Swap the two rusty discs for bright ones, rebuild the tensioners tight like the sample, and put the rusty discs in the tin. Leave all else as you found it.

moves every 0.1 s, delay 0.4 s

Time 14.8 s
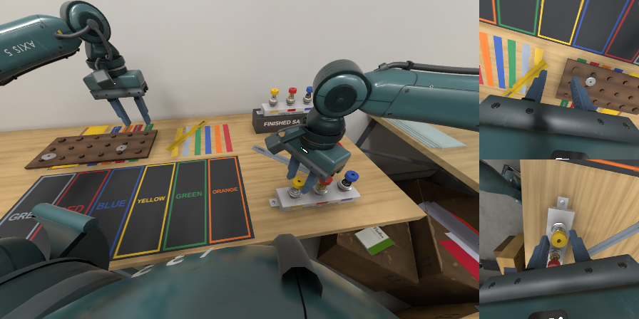C545 R535576306500600500451500587036e604522278 L428563350500600499401500483043e383523292 E515545

hold
hold
hold
hold
R500500500500496500500
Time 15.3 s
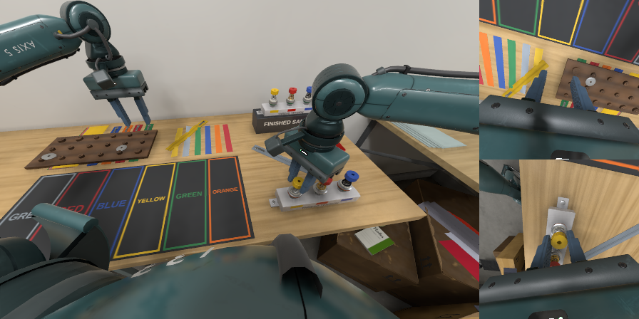C545 R535577306500600500451500587025e604523278 L428563350500600499401500483043e383523292 E515545

R500500500500478500500
R500500500500458500500e501503500
R500500501499449500500
R500500501499448500500
R499500501499448500500
R499500501499448500500
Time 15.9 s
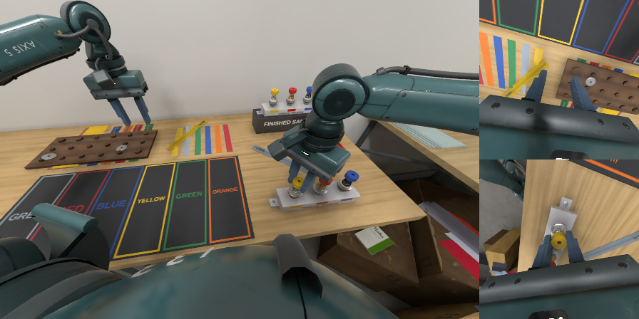C545 R535577306500600500433500574024e604523278 L428563350500600499401500483043e383523292 E515545

R499500501499448500500e498504502
R499500501499448500500
R499500501499448500500
R498500501499448500500
R498500501499448500500e499505502
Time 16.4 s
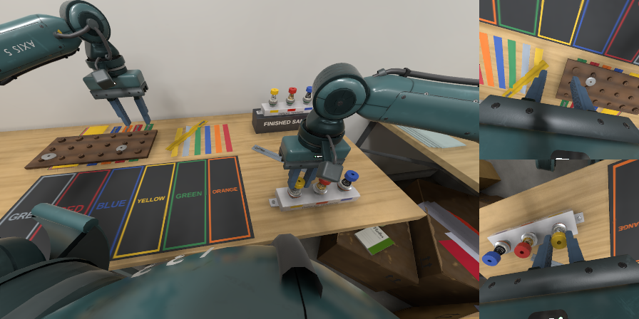C545 R536577306500600500401500486024e604527279 L428562350500600499401500483043e382523292 E515545

R498500500499448500500
R498500500499448500500
R498500500499447501500e499503501
R498500500499447501500
R498500500499448500500
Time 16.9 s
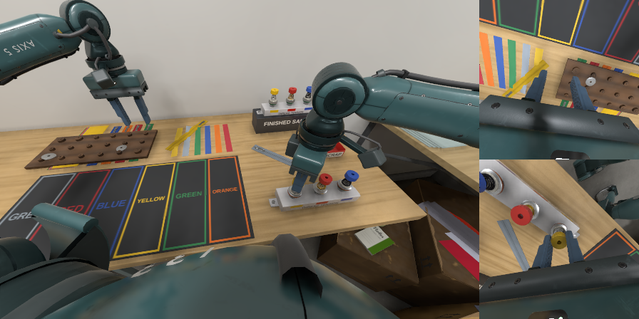C545 R536577306500600500456500410024e604530280 L428562350500600499401500483043e383523292 E515545

R498500499498448500500
R498500499498448500500
R498500499498448500500
R498500499498447500500e499501501
R498500499498447500500
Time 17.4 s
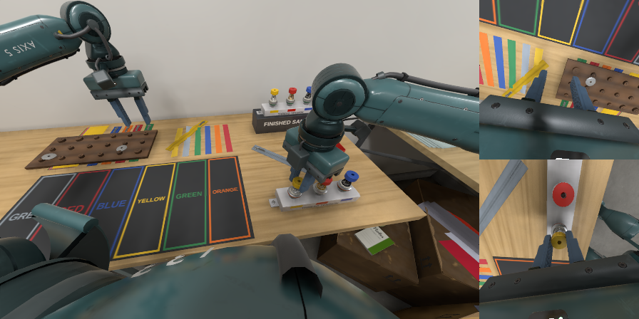C545 R536577306501600501550500414024e604532280 L428563350500600499401500483043e382523292 E515545

R498500499499448500500
R499500499499448500500
R499500499499448500500
R499500499499448500500
R499500499499451499500
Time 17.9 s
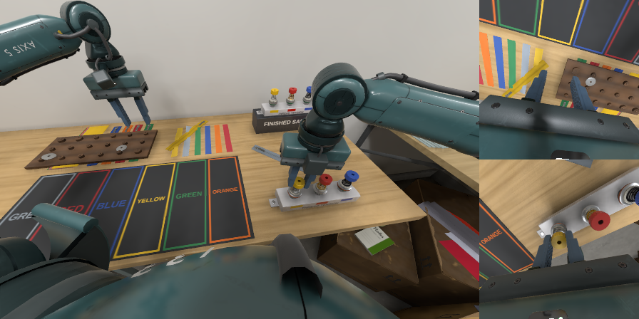C545 R536577306500600501600500494024e604534280 L428563350500600499401500483043e383523292 E515545

R499500499499469499500
hold
hold
R499500499499500500500
hold
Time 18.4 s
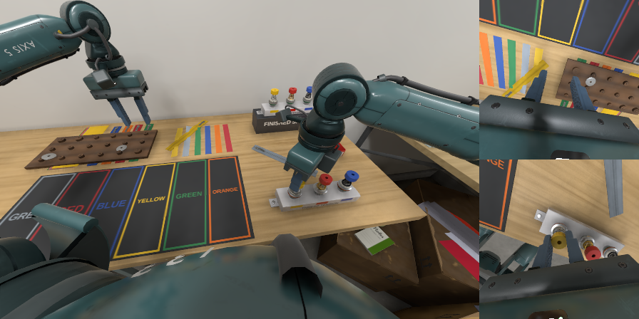C545 R535577306500600501566499576024e604537280 L428563350500600499401500483043e383523292 E515545

hold
R499500499499500500513
hold
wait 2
R501500500500504500500
R501500500500522500500e501496499
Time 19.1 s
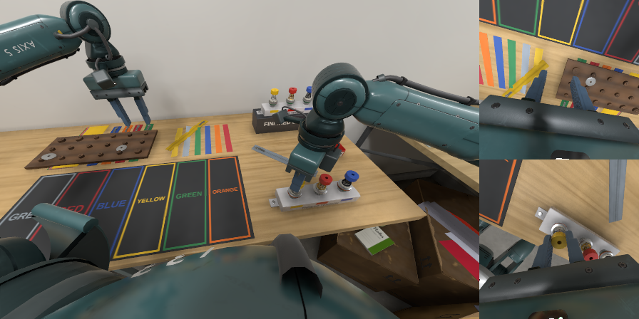C545 R535577306500600501562500579029e603537281 L428563350500600499401500483043e383523292 E515545

R500500501501542500500
R500500501501551499500
R500500500500552500500e499494500
R500500500500552500500
R500500500501552500500
